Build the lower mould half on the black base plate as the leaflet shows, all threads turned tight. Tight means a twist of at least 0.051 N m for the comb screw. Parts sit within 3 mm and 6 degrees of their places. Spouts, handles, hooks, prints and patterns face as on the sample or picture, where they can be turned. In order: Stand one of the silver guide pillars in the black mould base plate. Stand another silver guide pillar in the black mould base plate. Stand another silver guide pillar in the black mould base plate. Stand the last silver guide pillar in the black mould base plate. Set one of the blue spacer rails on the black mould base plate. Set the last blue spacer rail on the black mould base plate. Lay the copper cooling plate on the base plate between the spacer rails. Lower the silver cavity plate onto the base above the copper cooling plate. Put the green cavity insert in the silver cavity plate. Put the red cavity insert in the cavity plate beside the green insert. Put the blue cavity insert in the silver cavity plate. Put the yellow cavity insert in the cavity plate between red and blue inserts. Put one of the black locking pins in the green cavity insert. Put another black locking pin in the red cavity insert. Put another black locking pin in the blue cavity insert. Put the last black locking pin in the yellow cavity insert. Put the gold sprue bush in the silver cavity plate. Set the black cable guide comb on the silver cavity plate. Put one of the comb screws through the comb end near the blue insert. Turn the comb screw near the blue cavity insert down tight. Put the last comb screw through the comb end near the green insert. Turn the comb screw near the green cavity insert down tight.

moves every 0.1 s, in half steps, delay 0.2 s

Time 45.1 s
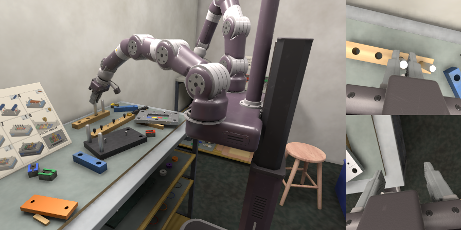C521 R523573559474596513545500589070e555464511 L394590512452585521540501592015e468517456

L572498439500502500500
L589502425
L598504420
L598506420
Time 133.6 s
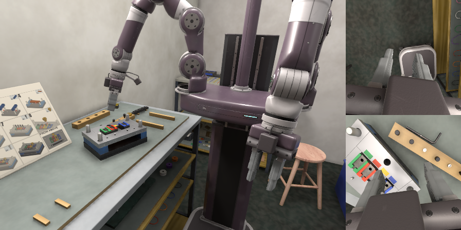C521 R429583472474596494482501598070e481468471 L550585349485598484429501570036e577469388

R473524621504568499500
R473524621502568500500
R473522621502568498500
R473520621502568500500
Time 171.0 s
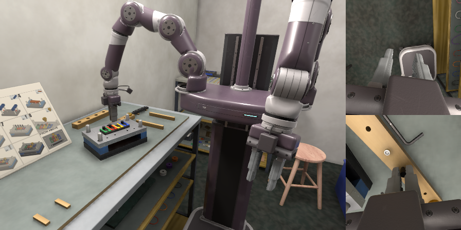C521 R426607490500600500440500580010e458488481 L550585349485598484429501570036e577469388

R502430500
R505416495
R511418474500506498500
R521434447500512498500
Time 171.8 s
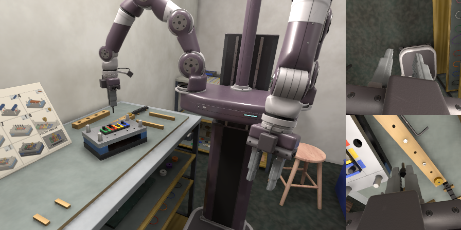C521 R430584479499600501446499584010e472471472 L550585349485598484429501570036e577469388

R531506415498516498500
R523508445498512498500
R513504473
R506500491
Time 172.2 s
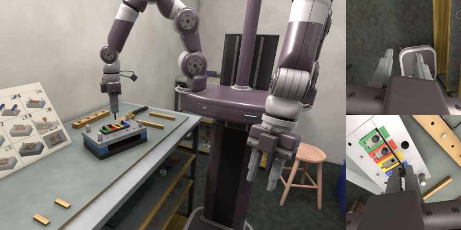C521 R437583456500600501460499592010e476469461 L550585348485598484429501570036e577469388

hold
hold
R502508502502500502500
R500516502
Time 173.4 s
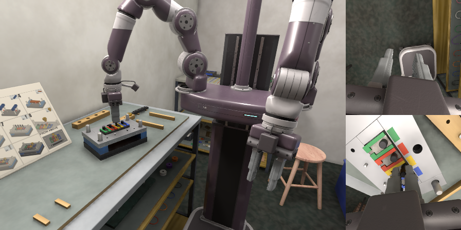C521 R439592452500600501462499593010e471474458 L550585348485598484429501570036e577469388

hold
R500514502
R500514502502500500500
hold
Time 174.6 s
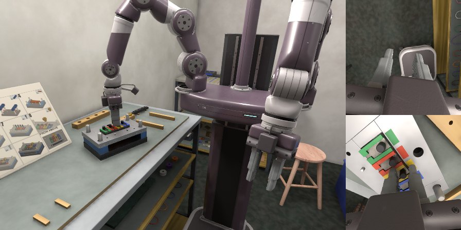C521 R439595453501600501462499593020e469476457 L549585349485598484429501570036e577469388

R503478504
R502460512500498502500
R503458540500492502500
R505466574500484500500
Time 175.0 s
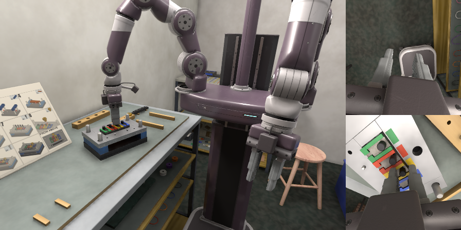C521 R438592453500600501462499592020e470474458 L549585348485598484429501570036e577469388

R504472603500478498500
R503478619500474500533
R504488625500472500500
R505500627500472500500
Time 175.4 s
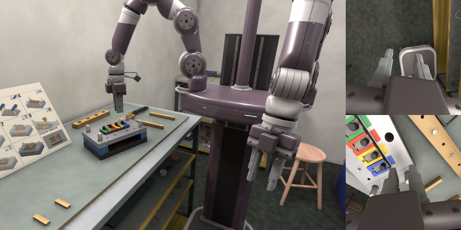C521 R439585471500600500450499587023e475469466 L550585349485598484429501570036e577469388

R505516627502472500500
R504530623502472500500
R504548613502474500500
R504560599502478500500
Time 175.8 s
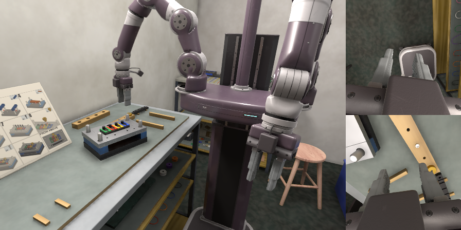C521 R440587498500600499433500574053e476471481 L550585349485598484429501570036e577469388

R505554572502484502500
R504538546502490502500
R504518522
R503506508
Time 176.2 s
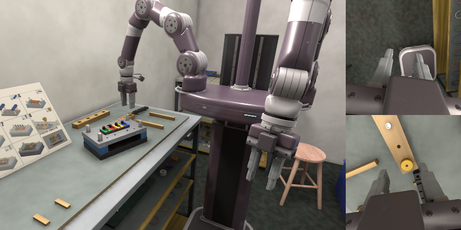C521 R440598517500600499423501563053e470480496 L549584349485598484429501570036e577469388

hold
hold
hold
hold
R502498498
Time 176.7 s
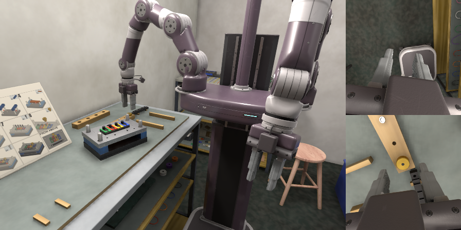C521 R441600519500600500422500563053e470483498 L550585349485598484429501570036e577469388

hold
hold
R500498500
hold
hold
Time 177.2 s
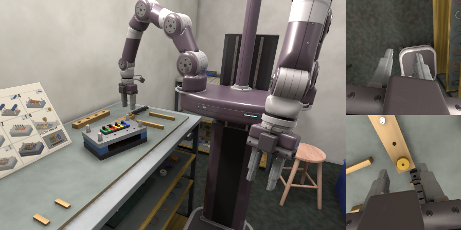C521 R441600518500600500422500563053e470483498 L550585349485598484429501570036e577469388

R504520499
R504540499500498500486
R504542499
R502532500
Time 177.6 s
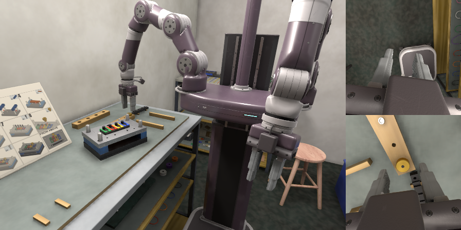C521 R441603518500600500422500562053e469484499 L550585349485598484429501570036e577469388

R502518500
hold
hold
R502496500500500500479
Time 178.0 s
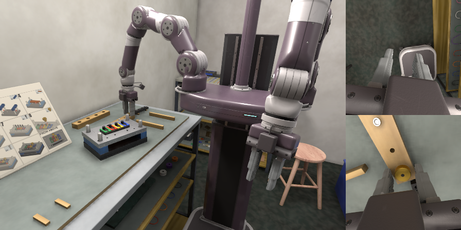C521 R440610518500600500421500562039e466490501 L549584349485598484429501570036e577469388

R502498500
hold
hold
R502498500500500500491
hold
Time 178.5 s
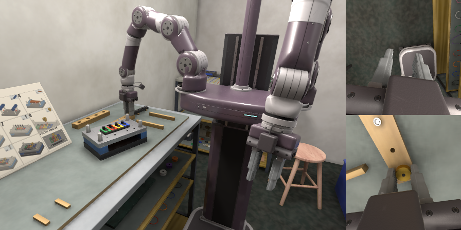C521 R441609518500600500421500562026e466490501 L550585349485598484429501570036e577469388

hold
R502480500
R502458500
R502436498500502502500
R501424494500504502500
R497436470500518500500
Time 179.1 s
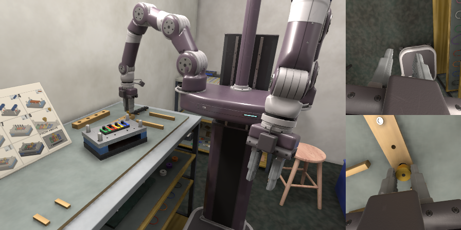C521 R441604518500600500422500562026e467486500 L549584349485598484429501570036e577469388

R492456443500534498500
R485476415500550498500
R481490396500564500500
R483496385500570500500
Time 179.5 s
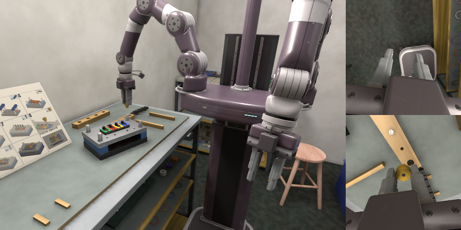C521 R439592510500600501435499576026e472477492 L550584349485598484429501570036e577469388

R483496383498570500500
R481494384498570500500
R483494385498570500500
R484496389498568500500
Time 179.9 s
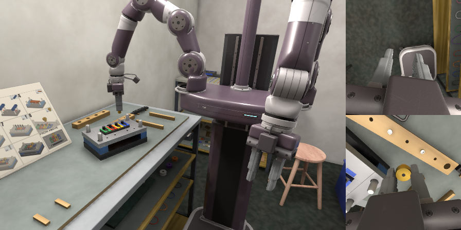C521 R434591485500600502480499598026e470474478 L550585349485598484429501570036e577469388

R483496397498564500500
R488496421498550502500
R493496448498532502500
R497496474496516501500
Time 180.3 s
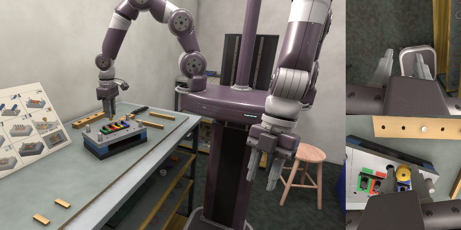C521 R430590462500600501529498596026e468475464 L549585348485598484429501570036e577469388

hold
hold
hold
hold
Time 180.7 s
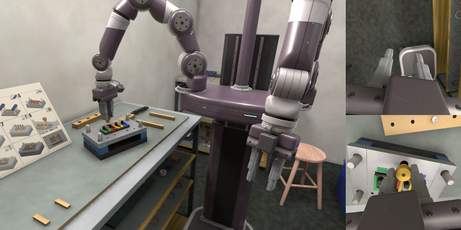C521 R429590457500600500539500592026e468475461 L550585349485598484429501570036e577469388

hold
R504498501
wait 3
R504506501
R504514501
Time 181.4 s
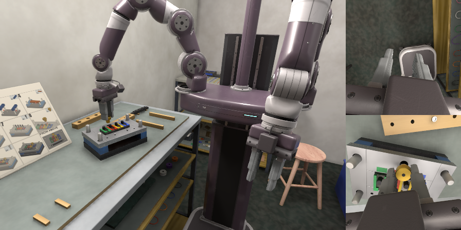C521 R429590457500600500539500592026e468475461 L549585349485598484429501570036e577469388

R504516501
R504516501
R502518502
R502520502
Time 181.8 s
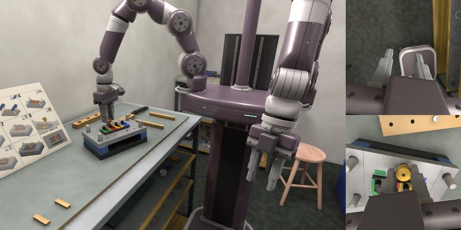C521 R429594457500600500539500592026e466477461 L549585349485598484429501570036e577469388

R502522502
R502520502
R502512502
hold
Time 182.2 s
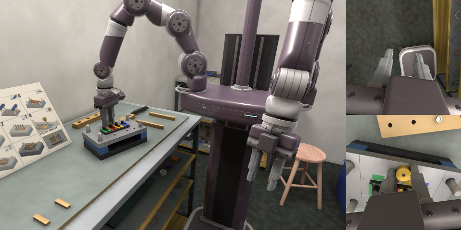C521 R429598457500600500539500592027e464480461 L550585348485598484429501570036e577469388

hold
R502506502
R502500502502500500511
R502498502
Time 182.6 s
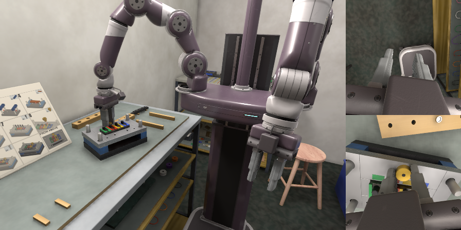C521 R429598457500600500539500592026e463480461 L550585348485598484429501570036e577469388

hold
hold
hold
hold
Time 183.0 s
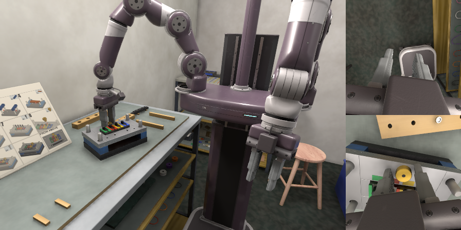C521 R429598457500600501539500592037e464480460 L549585348485598484429501570036e577469388

hold
R502482502
R503466508498498500500
R510470531498486500500
R518484556500474500500
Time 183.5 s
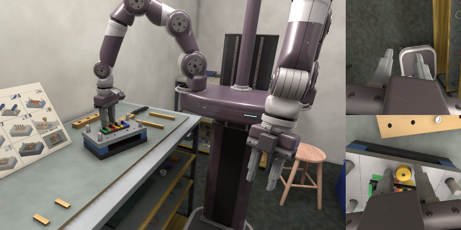C521 R429596457500600501539499592037e465479460 L549585348485598484429501570036e577469388

R523492583500462500500
R527496605500452500508
R529498615500446500500
R533498614502444500500
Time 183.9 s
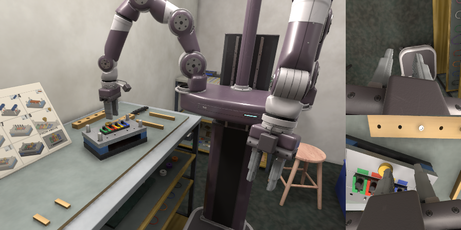C521 R432592469500600500521500598037e468475468 L550585348485598484429501570036e577469388

R533496614502446500500
R531496616502446500500
R529496617502446502500
R531496616502446502500
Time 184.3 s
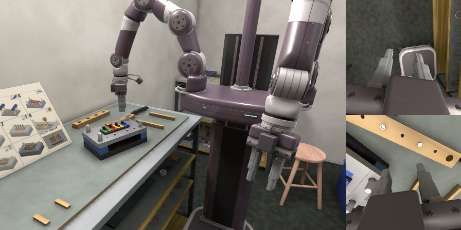C521 R439592493500600499480501598045e472474482 L549585349485598484429501570036e577469388

R531496616502446500500
R531496614502446500500
R530496610502448500500
R529496603502452500500
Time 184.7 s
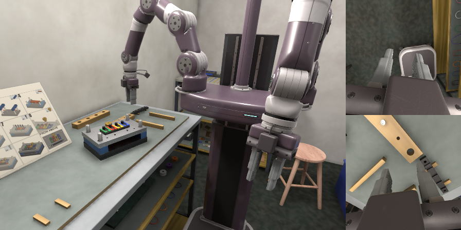C521 R445591519500600499443501582045e476476496 L550585349485598484429501570036e577469388

R523496579502462502500
R516498552504474501500
R507498525504488499500
hold
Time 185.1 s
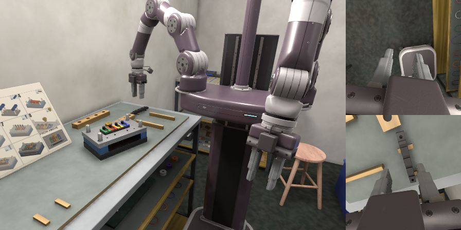C521 R451591540500600499418501558045e480480507 L550584349485598484429501570036e577469388

hold
hold
hold
hold
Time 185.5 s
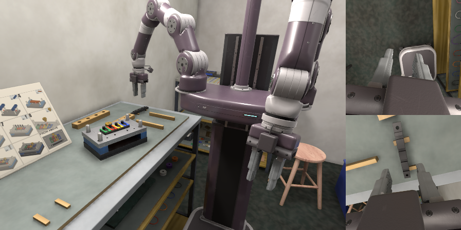C521 R452591543500600500415500553045e480480509 L550584349485598484429501570036e577469388

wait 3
R502516498
R502534498500500502500
R500552500501500504500
R502564500501500504484
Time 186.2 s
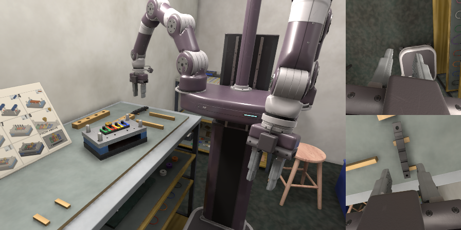C521 R452592543500600500415500553045e480481509 L550584349485598484429501570036e577469388

R502564500503500504500
R502554500503500504500
R504540497
R502528500
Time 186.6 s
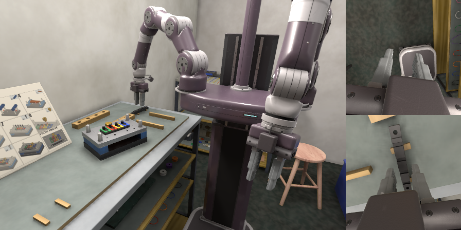C521 R452606543498600501415498553029e477489514 L550584349485598484429501570036e577469388

R502514500
hold
R502498498
R502498498500500502483
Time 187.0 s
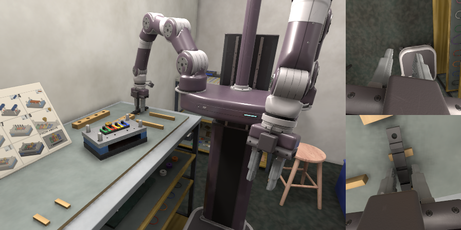C521 R452613543497600501415497553029e475494516 L550584349485598484429501570036e577469388

hold
R502498500500500500500
hold
hold
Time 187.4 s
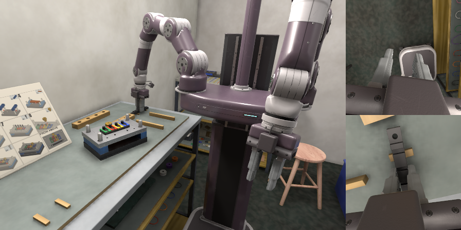C521 R452613543496600501415496553017e475494516 L550584349485598484429501570036e577469388

hold
R500474500
R500446500
R499414496
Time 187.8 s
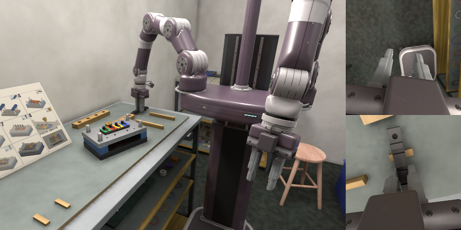C521 R452612543497600501415497553017e475494516 L550584349485598484429501570036e577469388

R495392493
R471394475
R445414453498502498500
R421442435498504498500
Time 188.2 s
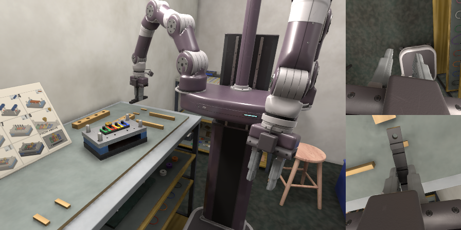C521 R450593542496600502415496553017e480482509 L550584349485598484429501570036e577469388

R409466423500506500500
R411480411500506500500
R423484400498506500500
R441486389498508500500
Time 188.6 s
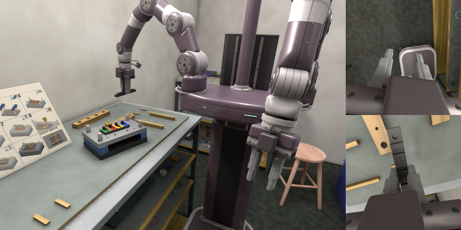C521 R433582527498600502417497556017e475476498 L549584349485598484429501570036e577469388

R458490380498508500500
R475494374498508500500
R491496372496508499500
R501500370496508499500
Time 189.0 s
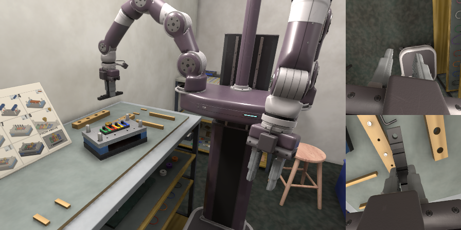C521 R420580503498600502421497561017e469475485 L550585349485598484429501570036e577469388

R509504370498508498500
R526510375498508500500
R546516382498508500500
R564524393498506498500
